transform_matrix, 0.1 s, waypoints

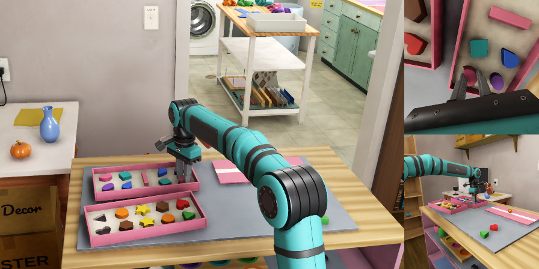R 784 309 45, 0 -1 -100, 75 67 0, 24. Base. Camera -559 338 852, 90 -5 -44, -4 -100 4
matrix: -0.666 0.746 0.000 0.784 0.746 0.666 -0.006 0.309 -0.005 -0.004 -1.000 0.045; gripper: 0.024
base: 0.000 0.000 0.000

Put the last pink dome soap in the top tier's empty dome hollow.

matrix: -0.665 0.747 0.001 0.784 0.747 0.665 -0.006 0.309 -0.005 -0.003 -1.000 0.041; gripper: 0.015
